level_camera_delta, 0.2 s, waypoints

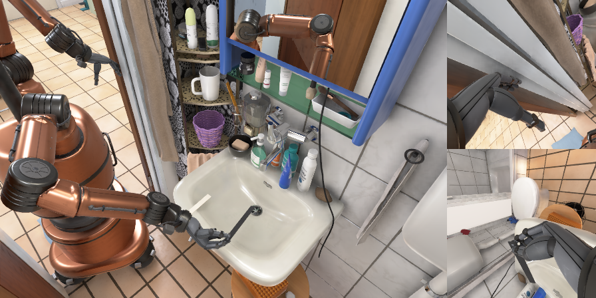R 6 734 393, 97 -22 -6, 19 91 -36, 0, tips 13 35 104, 23 43 104, 5 44 105, -8 35 48. L -456 605 1001, 0 100 0, -72 0 -70, 81, tips 13 10 103, 18 -89 104, 3 -89 105, -11 -90 102. Camera 1680, 0 71 71, 100 0 0

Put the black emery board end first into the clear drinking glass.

R491458548486488486501t504531481i493487494m498483489r500501499 L500500500
